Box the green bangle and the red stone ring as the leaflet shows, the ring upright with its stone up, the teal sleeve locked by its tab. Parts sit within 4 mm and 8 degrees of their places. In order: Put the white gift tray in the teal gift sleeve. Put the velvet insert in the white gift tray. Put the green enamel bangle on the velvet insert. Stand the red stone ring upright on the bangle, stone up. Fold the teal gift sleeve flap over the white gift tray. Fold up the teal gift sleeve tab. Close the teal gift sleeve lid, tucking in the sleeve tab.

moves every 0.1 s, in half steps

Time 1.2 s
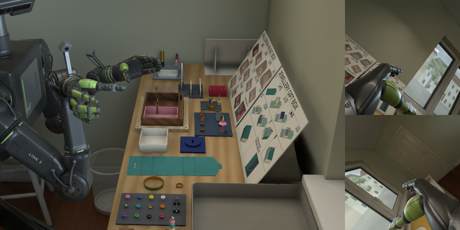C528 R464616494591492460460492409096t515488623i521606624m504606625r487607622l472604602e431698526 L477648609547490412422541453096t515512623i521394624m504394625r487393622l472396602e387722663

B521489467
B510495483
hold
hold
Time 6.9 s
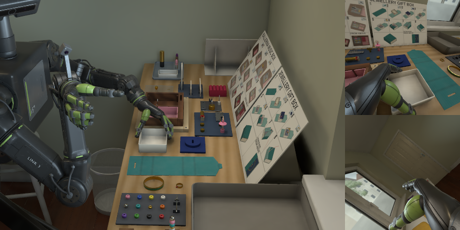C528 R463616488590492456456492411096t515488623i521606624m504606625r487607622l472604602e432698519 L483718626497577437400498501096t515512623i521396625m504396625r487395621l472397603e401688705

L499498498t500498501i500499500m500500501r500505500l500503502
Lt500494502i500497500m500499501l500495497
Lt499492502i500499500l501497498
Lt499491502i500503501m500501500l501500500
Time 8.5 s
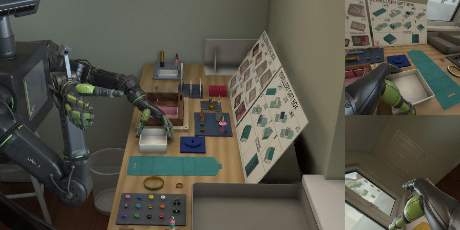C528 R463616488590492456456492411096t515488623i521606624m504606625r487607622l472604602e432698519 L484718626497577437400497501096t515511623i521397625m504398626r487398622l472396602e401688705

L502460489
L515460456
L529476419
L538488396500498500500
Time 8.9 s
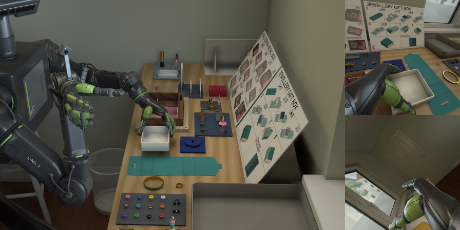C528 R463616488590492456456492411096t515488623i521606624m504606625r487607622l472604602e432698519 L487712617497577437400497501096t515511623i521397625m504398626r487398622l472396602e409693699

L540494391
L537496394
L533498406499498498500
L522510438
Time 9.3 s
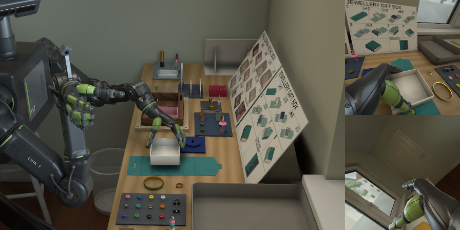C528 R463616488590492456456492411096t515488623i521606624m504606625r487607622l472604602e432698519 L496712595498577437400497500096t515511623i521397625m504398626r487398622l472396602e424703679

L508522469
L501516491
L499506498
hold
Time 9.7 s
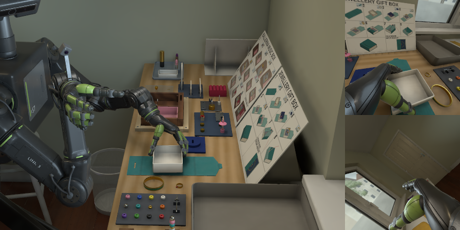C528 R463616488590492456456492411096t515488623i521606624m504606625r487607622l472604602e432698519 L497715591499577437400498499096t515511623i521397625m504398626r487398622l472396602e425705675

L498498501
hold
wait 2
L497496503
hold
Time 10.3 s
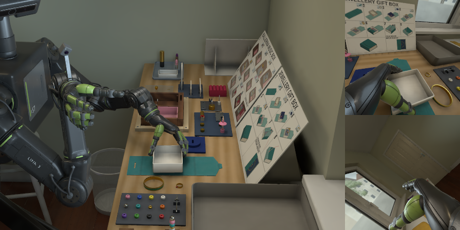C528 R463616488590492456456492411096t515488623i521606624m504606625r487607622l472604602e432698519 L497715591499577437400498499096t515511623i521397625m504398626r487398622l472396602e425705676

hold
hold
L500504500500502500500
L501510502500504500500
L501512502
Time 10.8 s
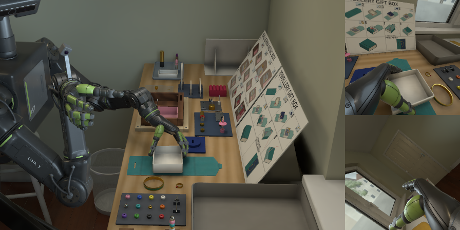C528 R463616488590492456456492411096t515488623i521606624m504606625r487607622l472604602e432698519 L497716592498577437400498501096t515511623i521397625m504398626r487398622l472396602e424705676

L499510503
L498504501t499491502i501503501r501501500l500499500
hold
hold
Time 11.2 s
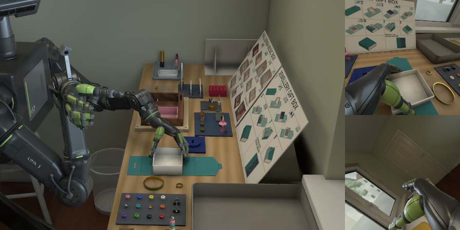C528 R463616488590492456456492411096t515488623i521606624m504606625r487607622l472604602e432698519 L497718592498577437400498501096t514511623i521396625m504398626r488398621l472396602e424705676

Lr500502501l500501501
Lt500494502i500503501
Lt500498500i500501500m500501500r500501500
L497498499t500501500i500499500m500499500r500499500l500499499
Lt500502499i500497499m500496500r500496500l500497498
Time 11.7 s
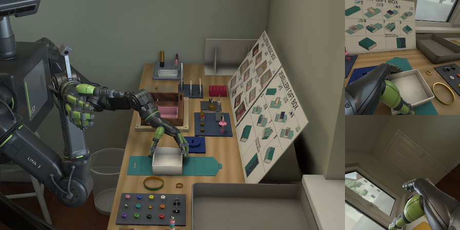C528 R463616488590492456456492411096t515488623i521606624m504606625r487607622l472604602e432698519 L497718592498577437400498501096t514513623i522395625m504397625r488397622l472397603e424705676

Lt500504499i500495498m500494499r500495499l500495496
Lt500511494i500490494m500488495r500492497l500491494
Lt501509495i500491495m500491495r500490495l500493495
Lt500505497i499495497r500493496
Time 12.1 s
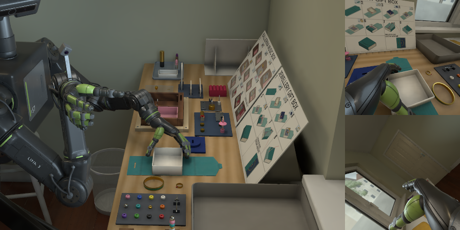C528 R463616488590492456456492411096t515488623i521606624m504606625r487607622l472604602e432698519 L497718592498577437400498501096t515522618i522386620m504387621r487387618l472388597e424705676

Lt502500499
Lt500498500
L498494501t500499500
L498476501
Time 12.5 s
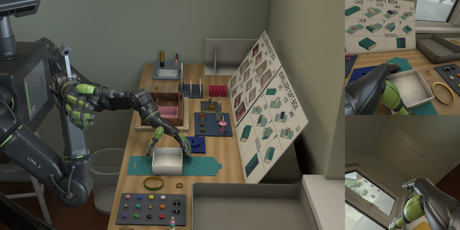C528 R463616488590492456456492411096t515488623i521606624m504606625r487607622l472604602e432698519 L497717592498577437400498501096t515520618i521386620m504386620r487385617l472388596e424705676

L501454502
L504440505503496501500l500501501
L507438514508490504500
L524456536521474505500
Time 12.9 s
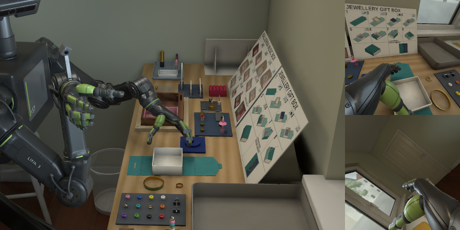C528 R463616488590492456456492411096t515488623i521606624m504606625r487607622l472604602e432698519 L499705595500580440400496495096t515521618i521386620m504386620r487385617l472388597e429701676

L541478559533458509500
L549492569537450512500
L553496572538448511500
L555502573538452509500
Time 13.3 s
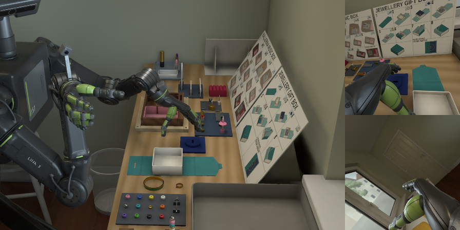C528 R463616488590492456456492411096t515488623i521606624m504606625r487607622l472604602e432698519 L511704611511593466409495458096t515521618i521386620m504386620r487385617l472389597e439695671

L552510570533458509500
L540520556519474506500e518480496
L525524538
L510516520
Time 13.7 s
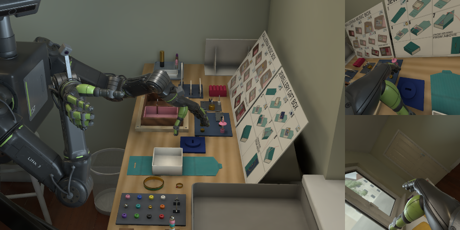C528 R463616488590492456456492411096t515488623i521606624m504606625r487607622l472604602e432698519 L518709622512597479417498444096t515521618i521386620m504386620r487385617l472389597e443691670

L502504506502500499500
hold
hold
hold
hold
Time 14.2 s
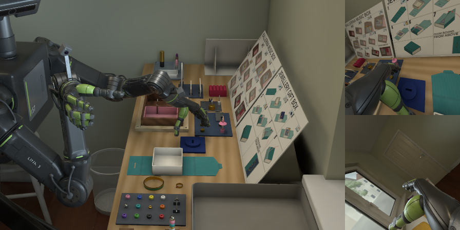C528 R463616488590492456456492411096t515488623i521606624m504606625r487607622l472604602e432698519 L519709622512597479417499444096t515521618i521386620m504386620r487385617l472389597e443691670

hold
hold
L497498499
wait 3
Lm500501501
Lt500498502i498502502m500519502r500509503l500501501
Lt500494504i496505503m500549491r500535501l501520509
Lt500493504i495508503m501562468r501565479l505555503
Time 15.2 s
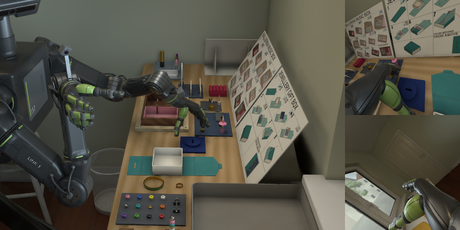C528 R463616488590492456456492411096t515488623i521606624m504606625r487607622l472604602e432698519 L519709622512597479417499444096t515519620i519387621m504407622r487398620l472393600e443691670

Lt500493503m502549455r502563456l507569476
Li498504501r502537451l505549456
Lm501506486l503519460
Lm501502494r501501488l500501482
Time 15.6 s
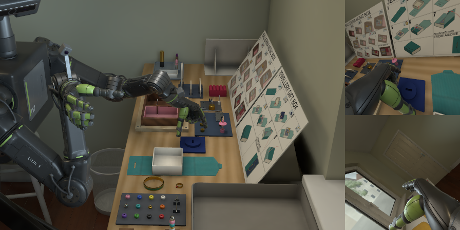C528 R463616488590492456456492411096t515488623i521606624m504606625r487607622l472604602e432698519 L519709622512597479417499444072t515512623i515394623m506456578r489460570l478461566e443691670

Lr501500496l500500495
Ll501500498
Ll501500498
hold
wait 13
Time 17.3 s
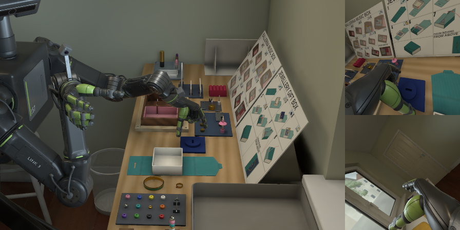C528 R463616488590492456456492411096t515488623i521606624m504606625r487607622l472604602e432698519 L519709622512597479417499444071t515512623i515395623m506457575r490460566l479461560e443691670

L498522501t500490502i500510502
L499544498499498498500t500489503i500510503
L499550498t500483503i500518503m500500498r500500498l500500498
L497542499t500490500i500506500m500499500r499500500l500500499
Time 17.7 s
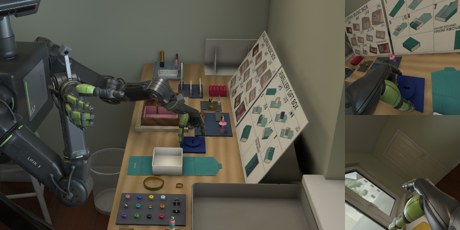C528 R463616488590492456456492411096t515488623i521606624m504606625r487607622l472604602e432698519 L519716622513597479418499443055t515501626i515406626m506457574r490460566l479461560e440694670

L498524501i500501499
Lt500502499i500499499m500500501r500500501l500500501
Lt500502500i500499500
Lt500490500i500513500m500500498r500500499l500500499
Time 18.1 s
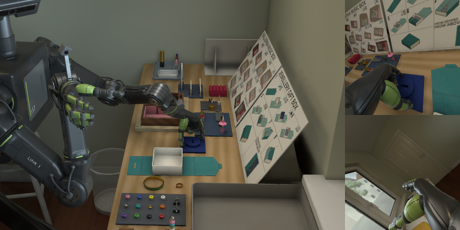C528 R463616488590492456456492411096t515488623i521606624m504606625r487607622l472604602e432698519 L519720622513597479418499443049t515497625i515409626m506457575r490460566l479461560e439695670

Lt501477499i501524499m500500497r500500497l501500497
Lt501470496i502531496m500500497
Lt501480497i502520497m500500497r500500497l501499497
Lt500486498i501514498m500500497r500500497
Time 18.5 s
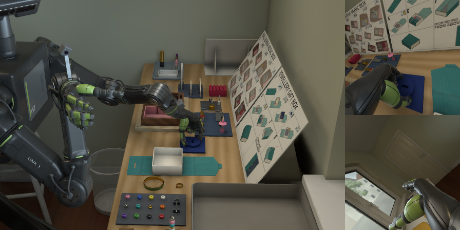C528 R463616488590492456456492411096t515488623i521606624m504606625r487607622l472604602e432698519 L519720622513597479418499443033t515486625i515420626m506456571r490460563l479460556e439695670

Lt500495499i501506499m500500497l500500498
Li500506499m500500497r500500497l500500498
Lm500500497l500500498
hold
Lm500500497r500499498l500499498
hold
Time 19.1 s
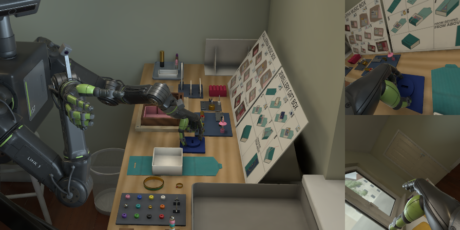C528 R463616488590492456456492411096t515488623i521606624m504606625r487607622l472604602e432698519 L519720622513597479418499443034t515487624i515420625m506456565r490460559l479460553e439695670

hold
Lm500499499r500499499
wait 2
L497480499
L497458499
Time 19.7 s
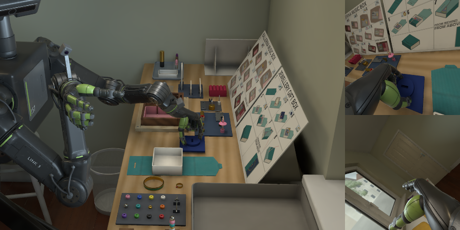C528 R463616488590492456456492411096t515488623i521606624m504606625r487607622l472604602e432698519 L519717622513597479418499443035t515487624i515420625m506455564r490459557l478459552e440695670

L495438491
L485434478499500503500e526476488
L467452451497498503500e524488472
L450480423496498506500e517506453
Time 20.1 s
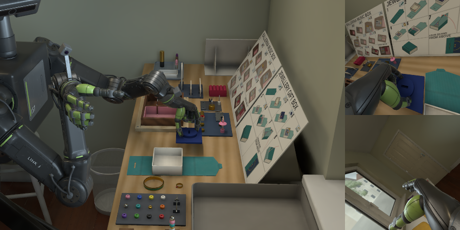C528 R463616488590492456456492411096t515488623i521606624m504606625r487607622l472604602e432698519 L514707614512597478418497443035t515487624i515420625m506455564r490459557l478459552e444691667

L442498408495498508500e512514440
L442498408494498507500
L444500414496498506500
L450500425496500506500
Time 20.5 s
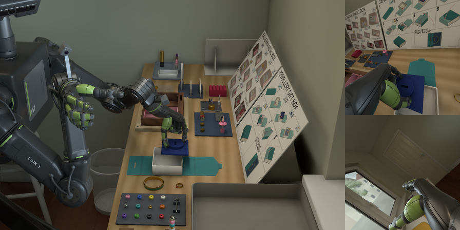C528 R463616488590492456456492411096t515488623i521606624m504606625r487607622l472604602e432698519 L502707595508596474419491442035t515487624i515420625m506455564r490459557l478459552e446695653

L461498442498500505500
L473498463e509494478
L487498481499500503500e509490495
hold
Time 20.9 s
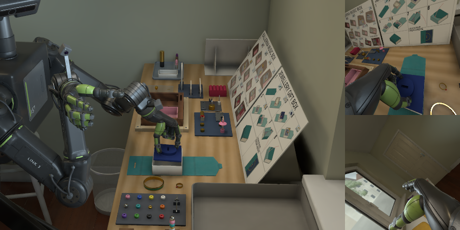C528 R463616488590492456456492411096t515488623i521606624m504606625r487607622l472604602e432698519 L497707588506596474420489442035t515487624i515420625m506455564r490459557l478459552e447694647

hold
hold
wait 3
L499500503
hold
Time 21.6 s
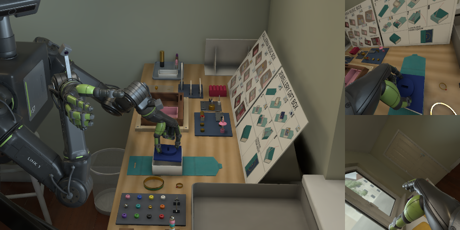C528 R463616488590492456456492411096t515488623i521606624m504606625r487607622l472604602e432698519 L497707588505596473420488442035t515487624i515420625m506455564r490459557l478459552e447694647

hold
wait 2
L496500501502502499500
L495504504
L497506503502500499500
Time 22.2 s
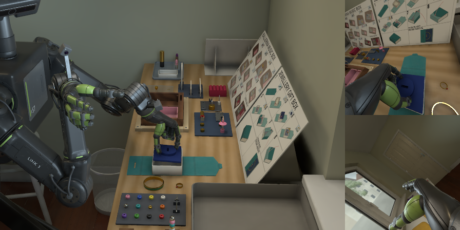C528 R463616488590492456456492411096t515488623i521606624m504606625r487607622l472604602e432698519 L497708589505597474419489442035t515487624i515420625m506455564r490459557l478459552e447695648

L498504501
L497504499
L498502501
L501502504
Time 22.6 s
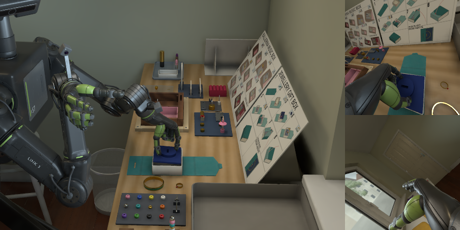C528 R463616488590492456456492411096t515488623i521606624m504606625r487607622l472604602e432698519 L497709588505597475419489442035t515487624i515420625m506455564r490459557l478459552e446695648

L502500506
L500500504
L499502503
L498506501
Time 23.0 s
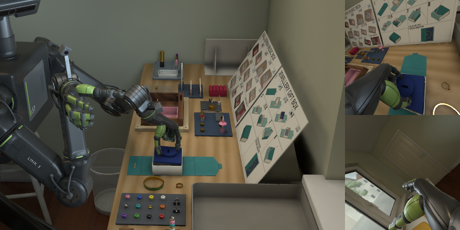C528 R463616488590492456456492411096t515488623i521606624m504606625r487607622l472604602e432698519 L498710589505597475419489442035t515487624i515420625m506455564r490459557l478459552e446695649

L498508501
L498508501501500497500
L498510501
L496510500503500497500
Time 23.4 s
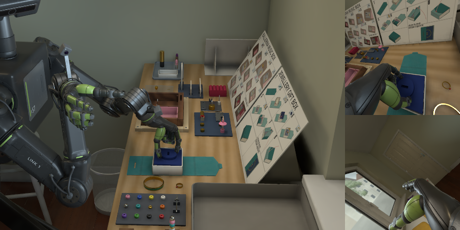C528 R463616488590492456456492411096t515488623i521606624m504606625r487607622l472604602e432698519 L497713589507597475419491442035t515487624i515420625m506455564r490459557l478459552e445696649

L496510500504500494500
L497508497504500494500
L497508499502500495500
L496508500502500495500t499493500r499499500
